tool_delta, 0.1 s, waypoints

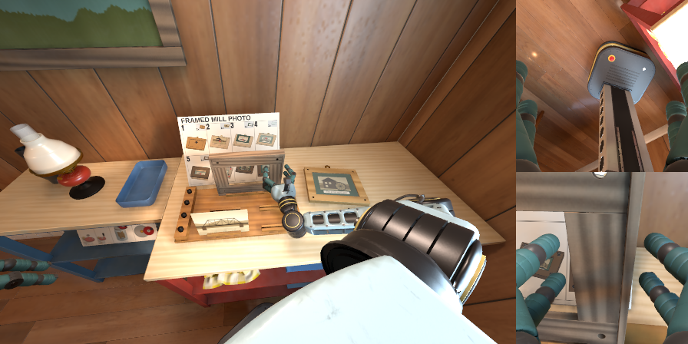R 71 485 460, -18 0 98, 98 0 18, 65, tips 19 -41 131, 19 41 131, -19 41 131, -19 -41 131. L -426 351 29, 0 100 0, 58 0 82, 112, tips 19 66 131, 19 -66 131, -19 -66 131, -19 66 131. Base. Head -36 46. Camera 619, 0 72 69, 100 0 0

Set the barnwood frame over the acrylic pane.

R500500500500500500493t500505500i500495500m500495500r500506500 L500501500500500501500 B500500500 E501500
